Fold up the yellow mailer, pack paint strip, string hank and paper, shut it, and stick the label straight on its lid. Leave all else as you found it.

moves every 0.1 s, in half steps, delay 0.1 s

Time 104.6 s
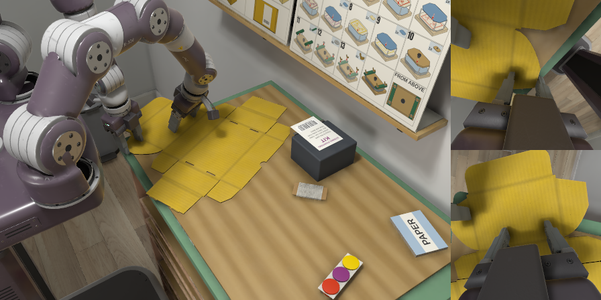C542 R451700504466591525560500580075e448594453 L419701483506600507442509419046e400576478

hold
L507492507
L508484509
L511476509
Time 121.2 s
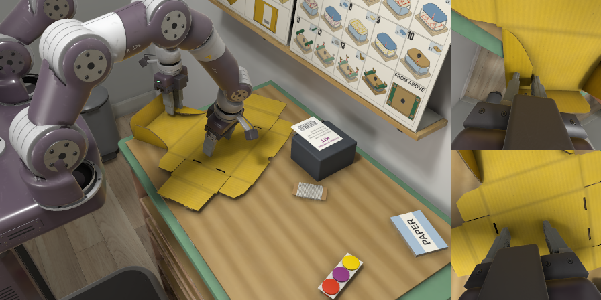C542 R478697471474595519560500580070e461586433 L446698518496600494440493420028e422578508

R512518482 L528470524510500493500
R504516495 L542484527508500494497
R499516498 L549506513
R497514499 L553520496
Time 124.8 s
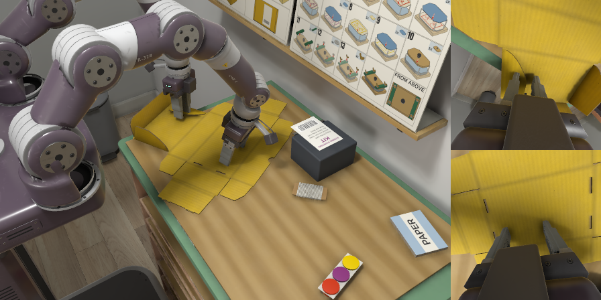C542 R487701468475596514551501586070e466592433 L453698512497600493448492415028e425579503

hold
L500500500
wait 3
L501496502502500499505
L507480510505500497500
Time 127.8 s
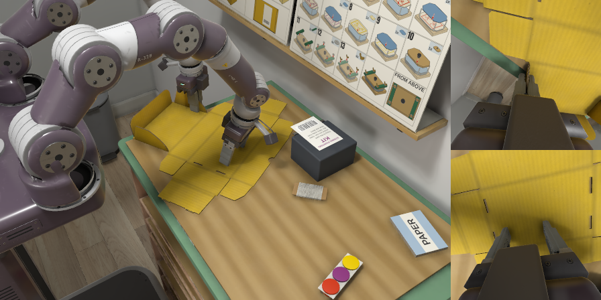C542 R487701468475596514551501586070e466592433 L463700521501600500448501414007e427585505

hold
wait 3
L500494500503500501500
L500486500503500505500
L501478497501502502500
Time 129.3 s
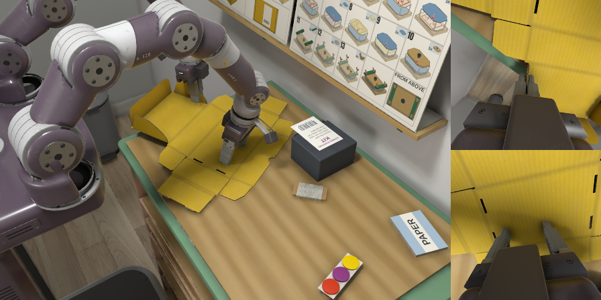C542 R487700468476596514552501586070e466591433 L465690519505600498448501415008e424577502

L532472479504500507500
L538476474506500508500
L546482472507500507500
L549490469512500507500
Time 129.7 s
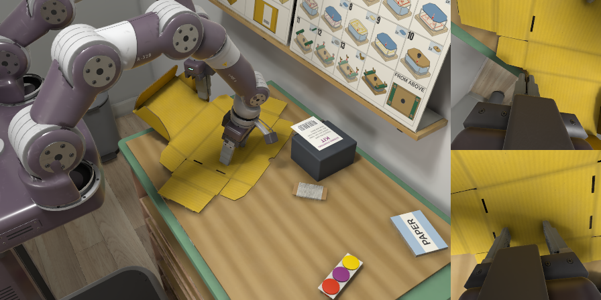C542 R487700468476596514552501586070e466592433 L472685515500600502448502415007e427579497

L551494468516500509500
L550506467518500505500
L546524472519502497500
L542534477521504491500
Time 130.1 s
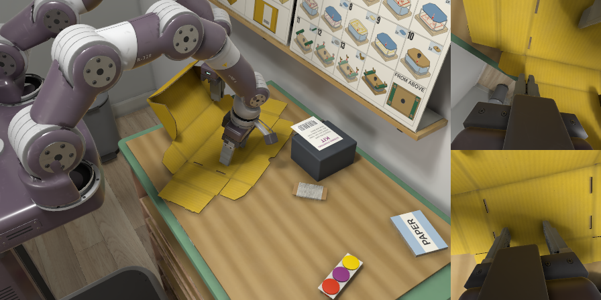C542 R487701468476596514552501586070e466592433 L481683509493599512448507415008e432584490

L543538481520504487500
L529532486516502492500
L513512494508502494500
hold
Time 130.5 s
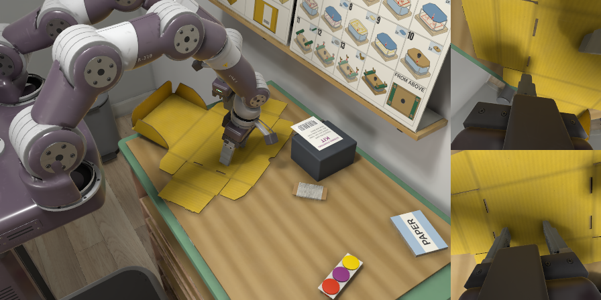C542 R487701468475596514552501586070e466592433 L489690504498597525447520418000e436591483

hold
R498498501 L500500500500500500500
hold
hold
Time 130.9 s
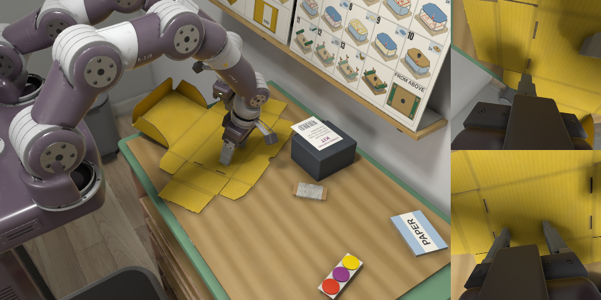C542 R487701468475596514552501586070e466592433 L489690504499597526446521418000e436591483

R496500498
hold
hold
hold
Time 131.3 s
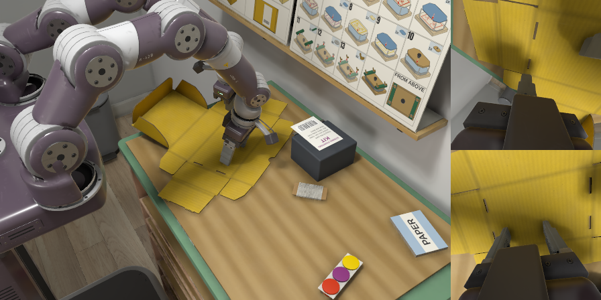C542 R487701468475596514552501586070e466591433 L489690504499597526446521418000e436590483

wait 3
R497506499 L497472499500500500517
R496512498 L497448499
R496514498 L497460499
hold
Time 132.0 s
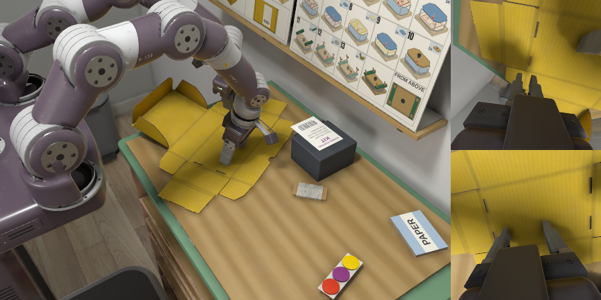C542 R487701468475596514552500586070e466592433 L489684504499597526446521418017e435587483

hold
hold
R496514498502500499500
hold
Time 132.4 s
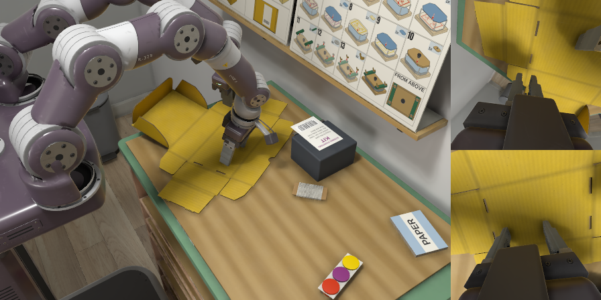C542 R487701468475596514552501586070e466592433 L488683504499597526446521418017e434586483

hold
L500474500500500500515
L499454498
L499466498
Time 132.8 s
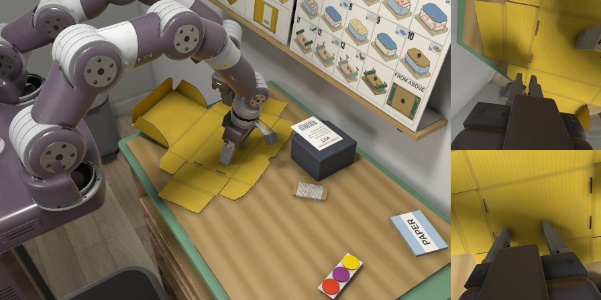C542 R487701468476596514552500586070e466592433 L489679505499597526446521418031e433583483

L499488498
hold
hold
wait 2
L480500513494500499500
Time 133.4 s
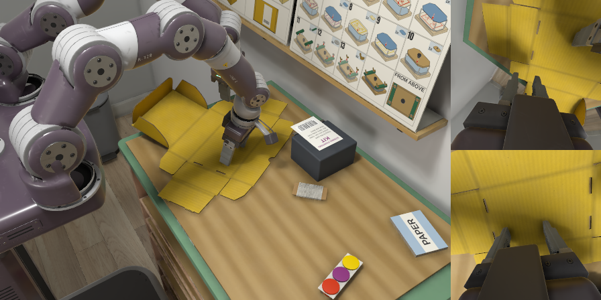C542 R487701468476596514552500586070e466592433 L488677504499597526446521418032e432582483

L457500526487500499500
L441498537482498498500
L431500541480498499500
L430500542480498499500
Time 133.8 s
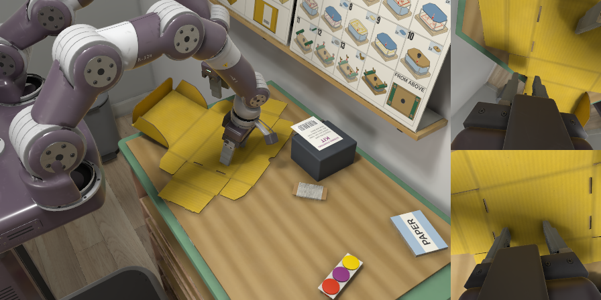C542 R487701468476596514552500586070e466592433 L481677509500598518447515417032e428577488

L431502541480498499500
L442514536483498499500
L457530526487500499500
L477546513493500500500
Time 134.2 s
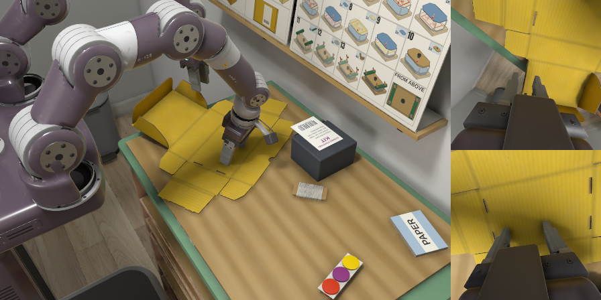C542 R487701468476596514552500586070e466592433 L465680519501600502448503415032e421572500

L491558504
L497558499
L500548500502500499497
L500534500
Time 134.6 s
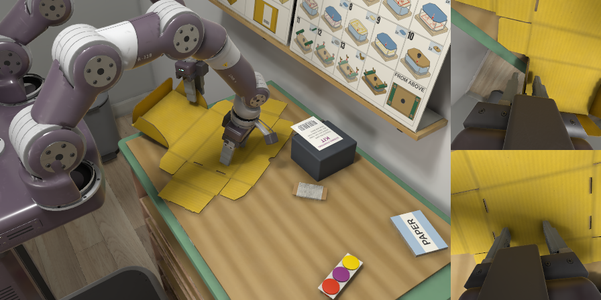C542 R487701468476596514552500586070e466592433 L463690521501600500448501415032e424578503

L499524498500500500500
L499518498
L499518498
L500518500
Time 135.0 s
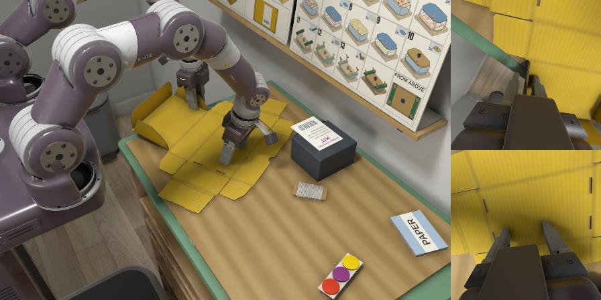C542 R487701468476596514552500586070e466592433 L463697521501600500448501415029e426582504

L500518500
hold
hold
L499500498500500500471
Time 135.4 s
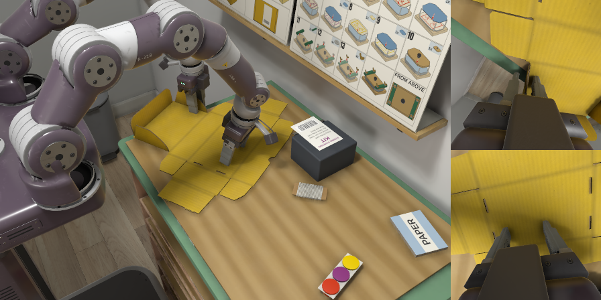C542 R487701468476596514552500586070e466592433 L463700521501600500448501415029e427585505

hold
hold
hold
hold
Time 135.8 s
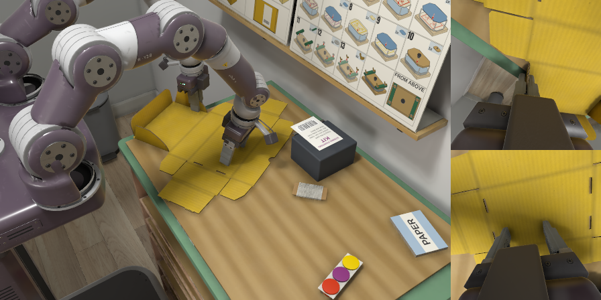C542 R487701468476596514552500586070e466592433 L463700521501600500448501415007e427585505

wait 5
L503488498511500509500
L503476498522502519500
L505468497524502522500
L506468494523502520500
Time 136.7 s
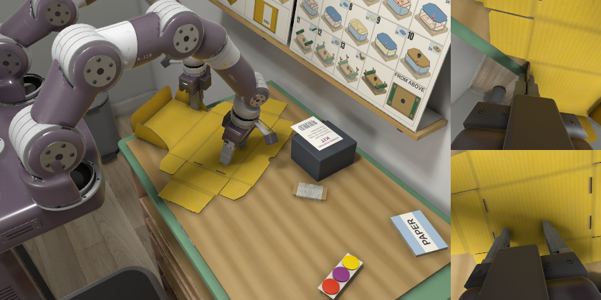C542 R487701468476596514552500586070e466592433 L463698521493599509447504415007e429585501

L507468496522502519500
L508468494523504516500
L510468493527506511500
L512470492528510506500
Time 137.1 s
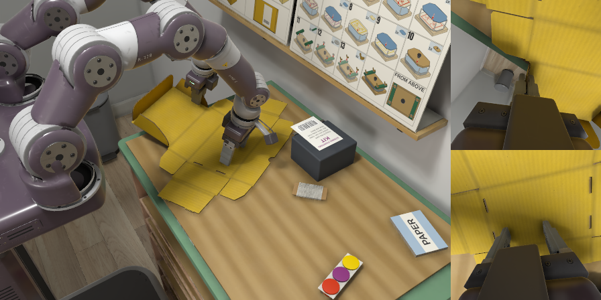C542 R487701468476596514552500586070e466592433 L464691520478594527445511417007e432586493

L513470491527512504500
L515472490523510502500
L510484493508506494500
L505498497488502486500
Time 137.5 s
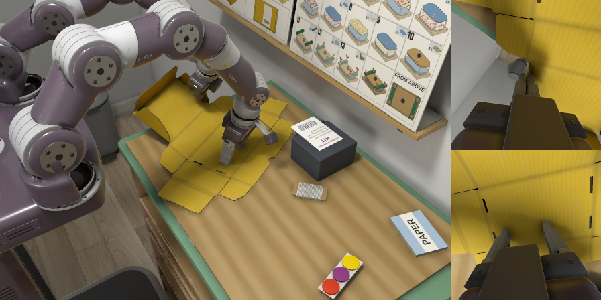C542 R487700468476596514552500585070e466592433 L466686518476585547439524425007e434586485

L500506500476498482500
L498512501469496480500
L496514501467496479500
L496512501468494481500
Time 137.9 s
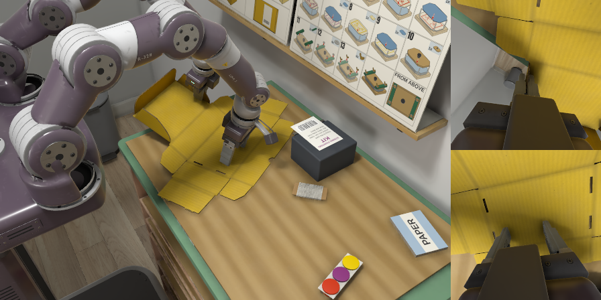C542 R487701468476596514552500585070e466591433 L466688519485594529443516420007e430581492

L494512502468494481500
L496512501468496481500
L494512502472496480500
L495508503478498481500
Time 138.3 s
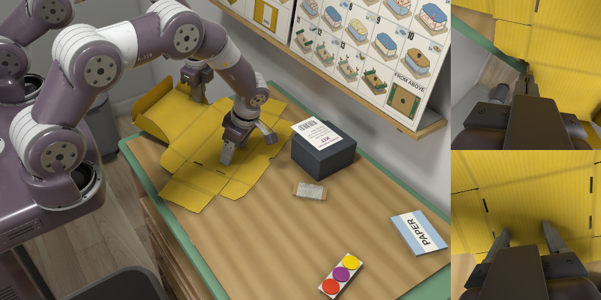C542 R487701468476596514552500585070e466591433 L465691519497600508447505416007e427579499

L500496500488498486500
L507482496
L516472492
L523472487500500500500
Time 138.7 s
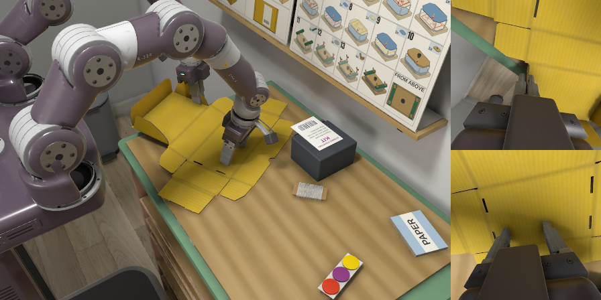C542 R487700468476596514552500586070e466591433 L465691519506600498448501415007e424578503

L528470484503500505500
L533470481506500508500
L543478474509500506500
L548486471512500504500
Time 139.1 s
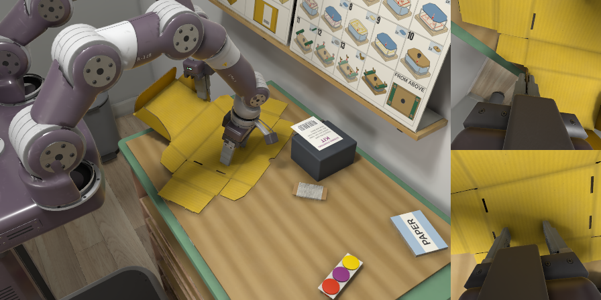C542 R487700468476596514552500585070e466591433 L472685516500600501448501415008e427578497

L549492469519500504500
L549498469524500503500
L547514469522502500500
L543528474517502496500
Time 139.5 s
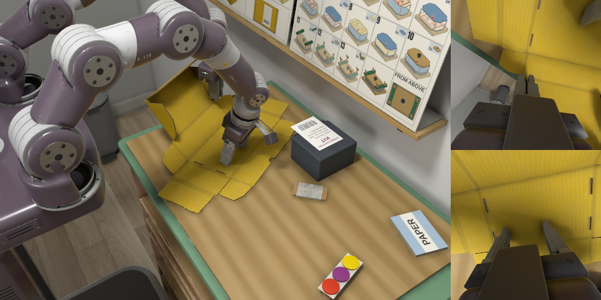C542 R487701468477596514552500586070e466592433 L480683510496599514448510415008e431582490

L540536478514502493500
L541538482514504488500
L522526490
L507508496503500498500
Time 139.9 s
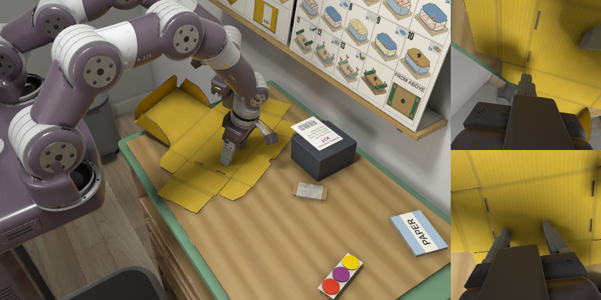C542 R487701468476596514551500586070e466592433 L488689505498597524446519418000e436590484

L498502501502500499500
L498500501
hold
R500500500500500500500
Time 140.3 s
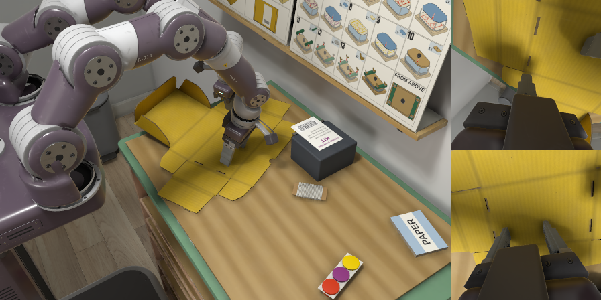C542 R487701468476596514551500586070e466592433 L489690505499597526446521418000e436591483

hold
hold
R497500499
hold
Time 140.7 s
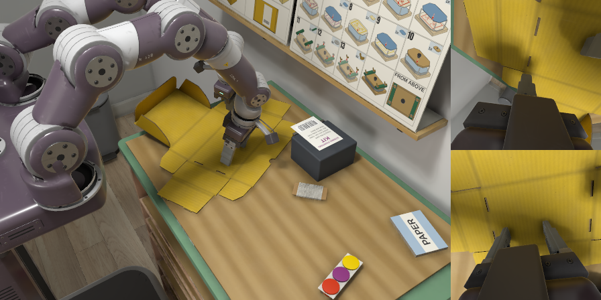C542 R488701468476596514551501586070e466591433 L489690505499597526446521418000e436591483

hold
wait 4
R494506499 L497472499500500500517
R493512500503500501500 L497450499
R493514500 L498460501
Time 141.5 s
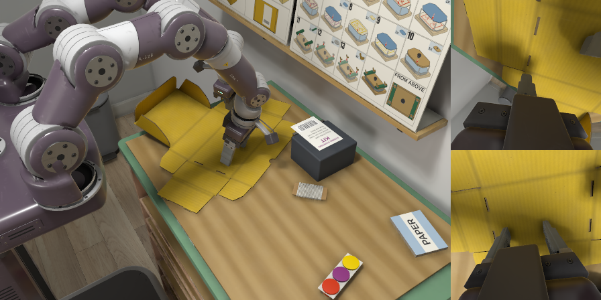C542 R487701468476596514551500586070e466591433 L489686505499597526446521418017e435587483

L498486501
hold
hold
hold
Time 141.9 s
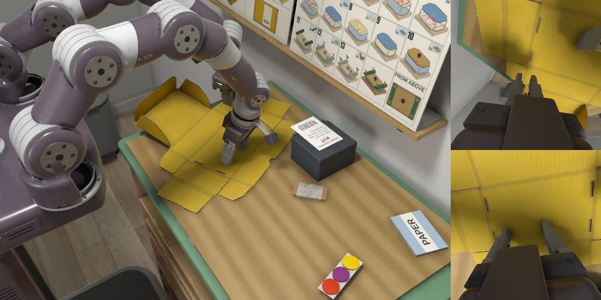C542 R487701468476596514551500586070e466592433 L489683505499597526446521418017e434586483

hold
L500476500500500500515
L500456500
L497466499
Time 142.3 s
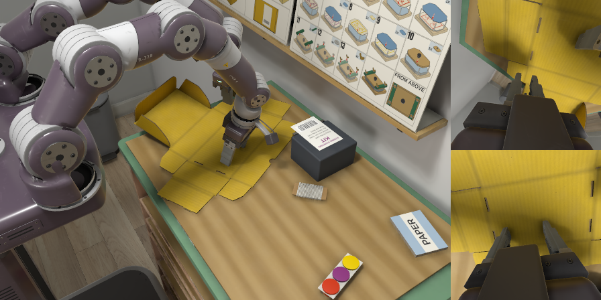C542 R487701468476596514551500586070e466592433 L489680505499597526446521418032e434585483

L497488499
hold
hold
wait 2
L478498514494500499500
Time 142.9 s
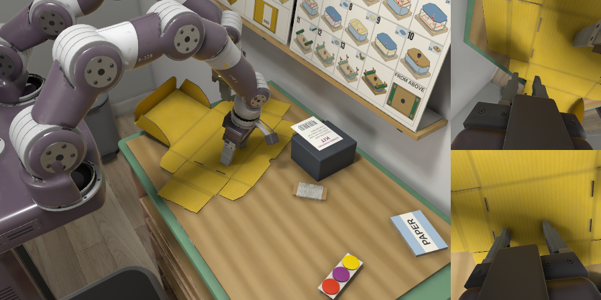C542 R487701468476596514551500586070e466592433 L489677504499597526446521418032e433583483

L458500528487500499500
L445500539482502498500
L436500545479502497500
L433498547479502497500
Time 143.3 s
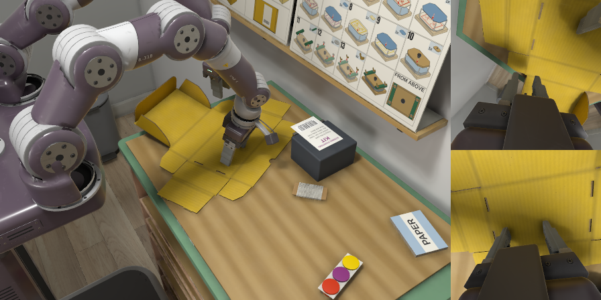C542 R487701468476596514551500586070e466592433 L481677510500598518446515417032e429577488

L435500546480500499500
L447516536483500499500
L462534526488502501500
L480548516494502502500
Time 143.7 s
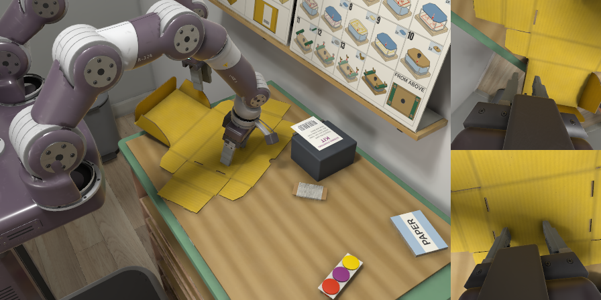C542 R487701468476596514551500586070e466592433 L468679519502600503445504416032e422572499

L492558506
L498554501
L497548499500498500497
L497534499
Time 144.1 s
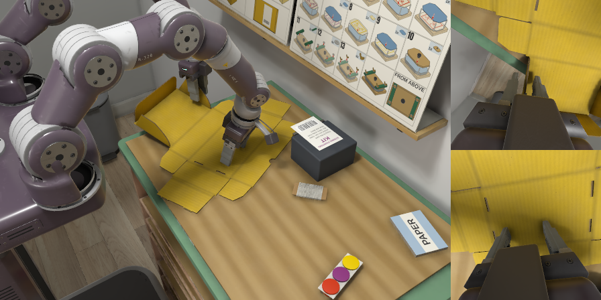C542 R487701468476596514551500586070e466592433 L466690522501600500444501417032e425579503

L500524500
L500518500
L500518500
L497518499
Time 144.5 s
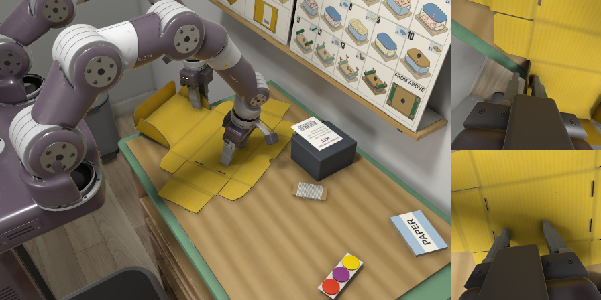C542 R487701468476596514551500586070e466592433 L466697522501600500445501416029e427584504

L497518499
L498512501
hold
hold
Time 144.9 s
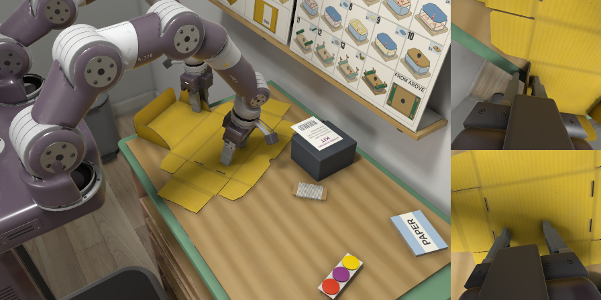C542 R487701468476596514551500586070e466592433 L465700522501600500445501416030e428586505

L499500498502500499471
hold
hold
hold
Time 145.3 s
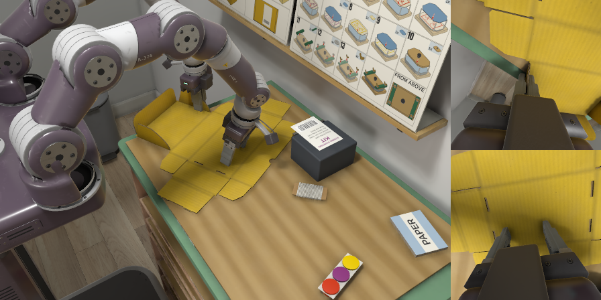C542 R487701468476596514551500586070e466592433 L465700521501600501445501416007e428586505

hold
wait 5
L502488499512502507500
L502474499523502516500
L505468497528504517500
